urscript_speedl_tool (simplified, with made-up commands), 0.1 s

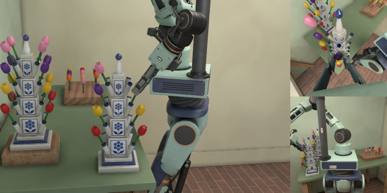R -8 336 1209, -50 79 36, 43 -13 89, 24. Base. Camera 643, 1 29 96, 100 -3 0

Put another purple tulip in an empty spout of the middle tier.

speedl(in_tool([0.003, 0.000, -0.002, 0.00, 0.00, 0.00]), a=5)
rq_move(178)
set_base([0.000, 0.000, 0.00])
